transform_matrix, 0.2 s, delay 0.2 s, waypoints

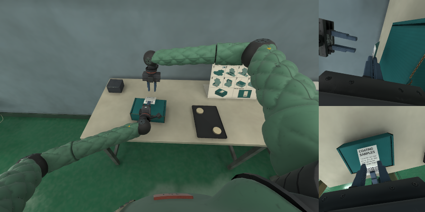R 783 -104 996, -14 4 -99, -31 -95 0, 30. L 713 -70 936, 94 -30 -15, -14 4 -99, 0. Base. Head -12 48. Camera 142 -18 1553, 65 -14 -75, -21 -98 0
right matrix: 0.941 -0.311 -0.135 0.783 -0.308 -0.950 0.040 -0.104 -0.141 0.005 -0.990 0.996; gripper: 0.030
left matrix: -0.306 -0.139 0.942 0.713 -0.952 0.042 -0.304 -0.070 0.002 -0.989 -0.145 0.936; gripper: 0.000
base: 0.000 0.000 0.000
head: -0.211 0.838

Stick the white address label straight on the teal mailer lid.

right matrix: 0.940 -0.315 -0.135 0.783 -0.312 -0.949 0.043 -0.104 -0.141 0.002 -0.990 0.995
left matrix: -0.312 -0.132 0.941 0.706 -0.950 0.043 -0.309 -0.079 0.001 -0.990 -0.139 0.937
